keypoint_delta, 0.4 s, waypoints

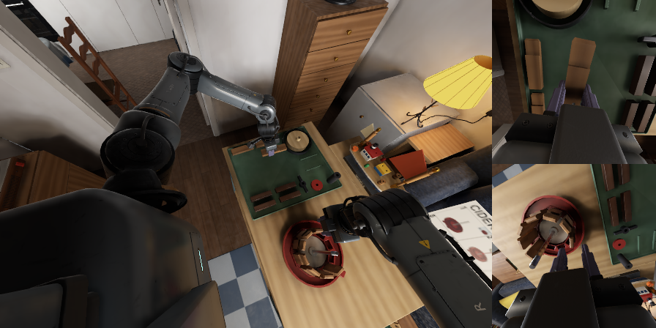R 261 579 55, 0 100 1, -16 -1 99, 30. L 123 722 433, 19 98 5, 22 1 -98, 33. Base. Camera 825, 0 90 44, 100 0 0

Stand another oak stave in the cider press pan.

R450446525519500506479500490 L468482412575465514599466451 B500500500
